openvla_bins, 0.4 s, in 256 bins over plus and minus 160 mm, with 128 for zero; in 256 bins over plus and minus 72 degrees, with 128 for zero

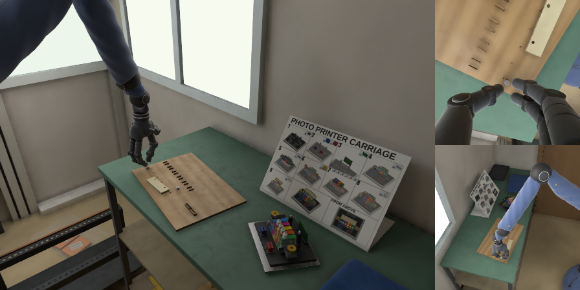R -296 58 1343, -2 90 44, -55 36 -76, 14, tips 0 -19 177, 15 17 178, -15 18 178. Base. Camera 736, -1 -88 -47

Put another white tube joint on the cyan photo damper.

128 141 136 128 129 128 23 128 128 128 128 128 128 128 128 128 128 128 128
